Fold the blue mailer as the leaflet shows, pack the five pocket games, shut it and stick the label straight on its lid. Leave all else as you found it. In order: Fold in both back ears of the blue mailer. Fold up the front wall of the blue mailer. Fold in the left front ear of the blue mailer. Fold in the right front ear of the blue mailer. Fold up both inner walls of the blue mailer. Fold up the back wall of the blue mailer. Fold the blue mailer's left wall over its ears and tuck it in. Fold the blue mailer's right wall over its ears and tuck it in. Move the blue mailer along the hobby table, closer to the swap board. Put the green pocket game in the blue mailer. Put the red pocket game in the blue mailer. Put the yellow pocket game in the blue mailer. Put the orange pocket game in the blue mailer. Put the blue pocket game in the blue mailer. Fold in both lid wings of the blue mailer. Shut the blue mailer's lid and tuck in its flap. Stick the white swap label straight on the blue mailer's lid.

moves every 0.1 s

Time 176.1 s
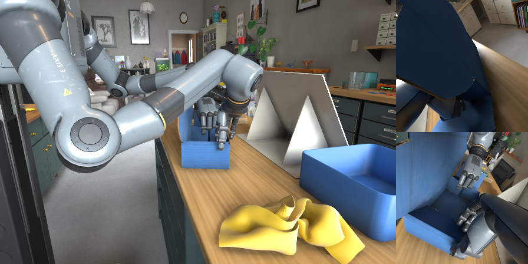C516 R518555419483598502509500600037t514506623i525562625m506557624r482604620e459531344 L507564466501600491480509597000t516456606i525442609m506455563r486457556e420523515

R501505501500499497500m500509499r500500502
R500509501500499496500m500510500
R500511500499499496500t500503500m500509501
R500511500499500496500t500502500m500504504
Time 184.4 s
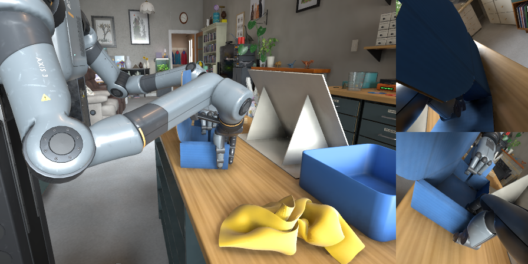C516 R518568414495600501510500600017t517529624i525563624m506561625r487557622e450533339 L507564466501600491480509597000t516456606i525442609m506455563r486457556e420523515

Rt501519494i499490497m500496498
Rt503534486i499482494m500492496r500502500
Rt504535484i499483493m500490495
R499503502498500500500t505532484i499484493r500497499 Lt507480483i498519487
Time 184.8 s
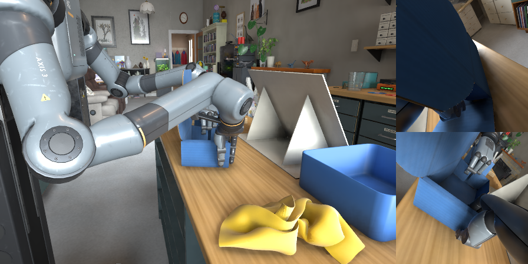C516 R518568413495600500510500599004t517538622i524557623m506558623r486559621e450532339 L507564466501600491480509598000t516456606i525442609m506455563r486457556e420523515

R499505503496500500500t505531483i499483492m500492496r500496499
R500506503494500500500t506533483i498481491m500490496r500494499
R500507503493499501500
R500509502493500501500r500498500
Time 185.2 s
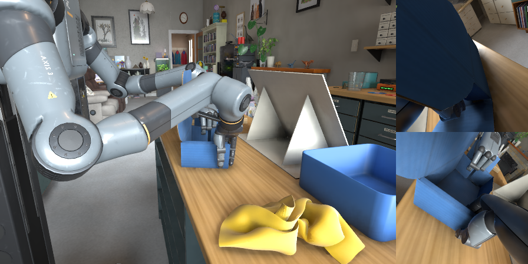C516 R518569413494600492510509599003t517537622i524557623m506557623r487555621e452532340 L507564466501600491480509597000t515455605i525442609m506455563r486457556e420523515

R500510502493500501500
Rt506535481
R500510501
hold
hold
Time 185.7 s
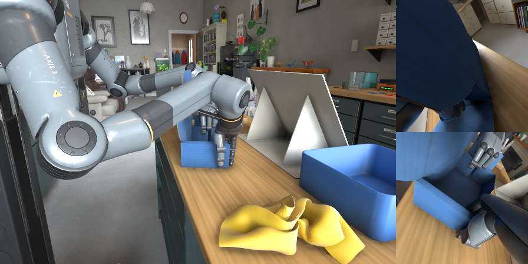C516 R518569413495599488510513599003t517537622i524556622m506557623r487554621e454531341 L507564466502600491479509597000t515455605i525442609m506455563r486457556e420523514

R498508501501492504500t505533483i499484493m500492497
R497506501503485506500t504526488i499488495m500495498
R495504502504483507500t503519492i499491497m500497499r500501500
R493502503504482507500t501512496i500494499m500499500r500503501
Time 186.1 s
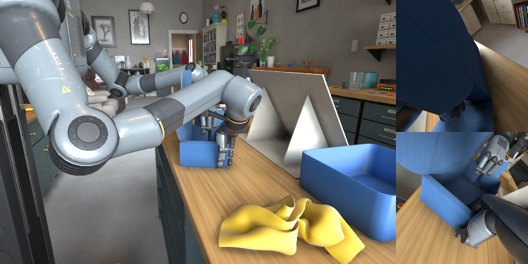C516 R518569414488599491491508599004t520538622i525559624m506557623r487551620e458530341 L507564467501600491479509597000t515456605i525442609m506455563r486457556e420523515

R493501503504481507500t498508498i500495499m500500501
R494499503504480506500t496504499r499506502
R494497504504480506500t495502500i499493498m500501501r499507502
R494496505505480505500t496501500r499509503
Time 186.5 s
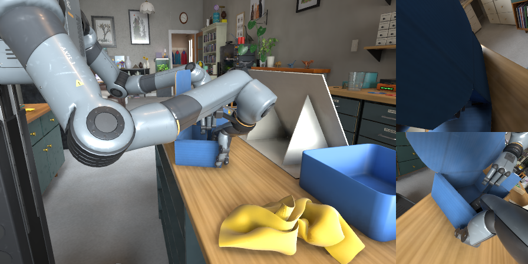C516 R516568413479598494468499595008t518538623i525566626m506557623r487548619e464527344 L507564467501600491480509597000t514456605i525443609m506455563r486457556e419523515

R494495506505479505500t496500500i499491498r499511504
R493495506505478505500r499512504
R493494507506477505500t497501499i499489497m500502501e520488511 Lt507482488i498519485
R492494508506476505500e524482507
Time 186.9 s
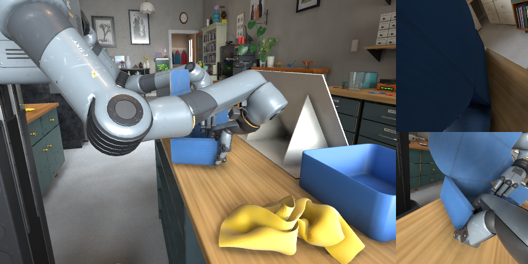C516 R515567413472596494448490585015t518533624i526571627m506560623r488541617e471524347 L507564467501600491480509597000t513456605i525444608m506455563r486457556e419523515

R492494507507476505500i499488497r499517505e525480508
R493493507507477506500t500504499r499516505e523481512
R493493507506477506500t502501500e524481514
R493493507505478507500e524479516
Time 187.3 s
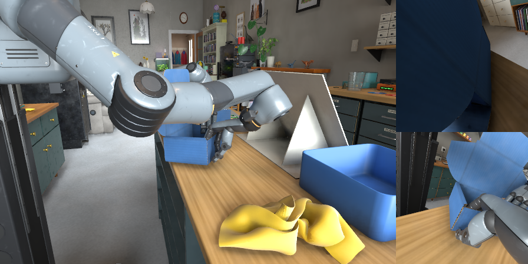C516 R512565414466594494428478566012t517537622i525564625m506567626r488536613e480516349 L507564467501599489480511597000t512457605i525445607m506455563r486457556e419523515

R494494506505479507500e521480519
R494493507506479507500e518482523
R492492507506478507500r498523510e518483525
R492491508507477507500e517481526
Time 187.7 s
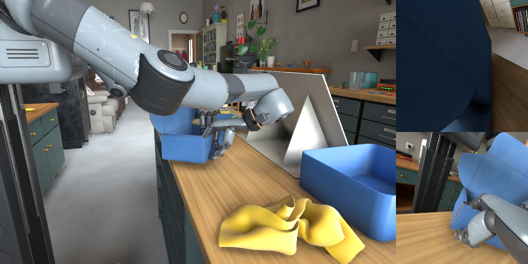C516 R511563414459591490418468547014t517537623i526571626m506565626r489525606e487508356 L507564467500599488481512597000t512457605i525445607m506455563r486457556e419523515

R491491508507476508500e516479529
R491491508508475508500e516475531 Li499516489
R490491509509475508500e517470534
R489492508508473508500e515466540
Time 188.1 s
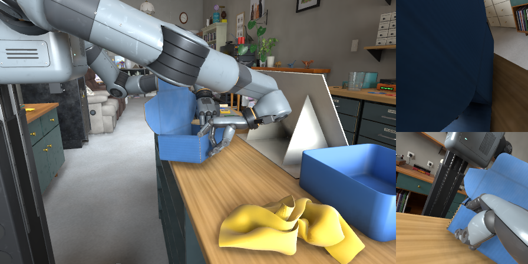C516 R510561415453587488414458528016t517537623i526575625m506563626r489522604e494498365 L506564467501599488480512597000t512457605i525446606m506455563r486457556e419523515

R491494506507474507500e511466545
R490494506507474507500e505467551
R492496502505477505500e499469554 Lt507484490i499514491
R493496503505481504500e492474555 Lt507486493i499512493
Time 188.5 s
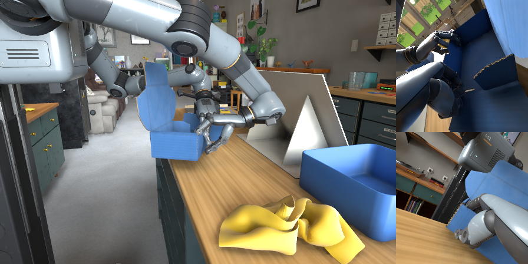C516 R508559416448584482415448505019t517537623i527580626m506566627r489525607e497484383 L507565467502599490480510597000t514448601i524453603m506456562r486457556e418523515

R495496503504484502500e490484544 Lt507488494i499512494
R496497503e493491525 Lt505501502i500502501m500499502r500500501
Rt500499500e496493512 Lt503511506i500494505m500500505r500501504
Li500495504m500501508r500502507
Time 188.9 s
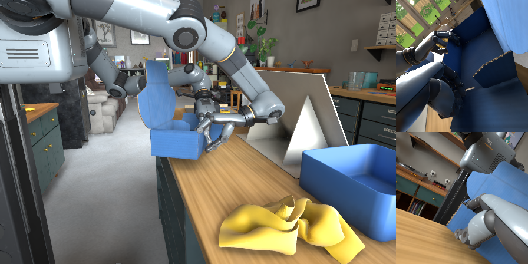C516 R508558416447583481415447501020t517537623i527580626m506566626r489523605e495481392 L506565467503600491480510598000t514451604i524453606m506456564r487458558e418523515

Lm500500509r500502507
Lm500499508r500501506
Li500497502m500498507r500500504
Lr500500503
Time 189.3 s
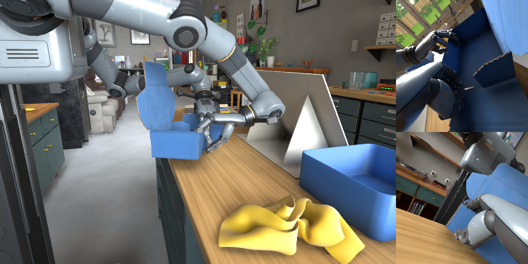C516 R508558416448583481415447501020t517536623i527580626m506565626r489523605e495480392 L506565467503600491480510597000t514452604i524453607m506459570r487460565e418523515

hold
hold
Lm500497504r500500501
hold
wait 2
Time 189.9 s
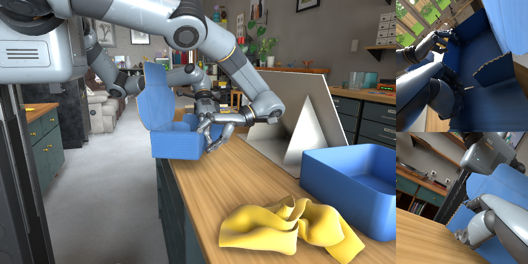C516 R508558416448583481415447501020t517536623i527580626m506565626r489523605e495480392 L506565467502600491480510597000t514452604i524453607m506459571r487460566e418523515

hold
hold
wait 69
R497504503503494499500 L504503496
R500508501502498497500e501503497 L504507496
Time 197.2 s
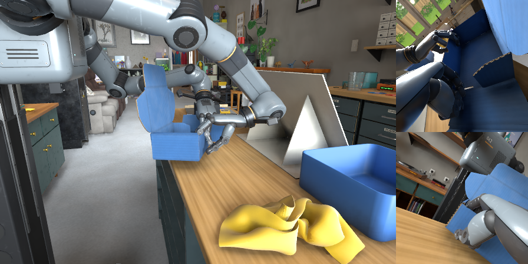C516 R509559415448584482414448504019t517536623i527580626m506564626r489525607e496480392 L507566467502600490480510597000t514452604i524453607m506458572r487460566e418523515

R500509501503498497500e502504494 L503508496
R499509501504499497500e503501493 L502507496m500498503
R499509501504501496500e504498490
R501509501504503495500e504496485 L501502497
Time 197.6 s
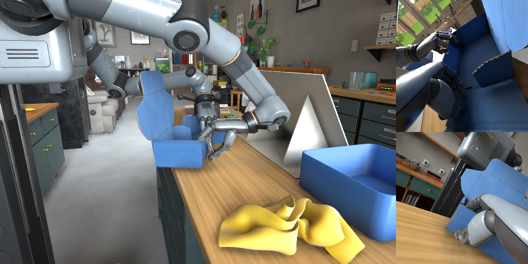C516 R510564414451587488413452512018t517536623i526577626m506565626r489531611e497482386 L507568467502600490479510597000t514452604i524453607m506458573r487460566e418524514

R502508501503505495500e505499483
R503507500503505496500e503499483 L502500497
R502504500503502497500e503500491
R500503501e501500499
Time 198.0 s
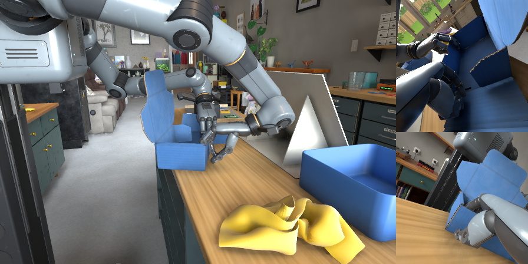C516 R512565414454589496413456521018t517536623i526573626m506567627r488538615e499481378 L507569467502600491479509597000t514452605i524453607m506457574r487460566e419524514

Re500501502
hold
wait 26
Rt499496501i499488499m500496499r499514505
Ri500501500m500501500r500501500
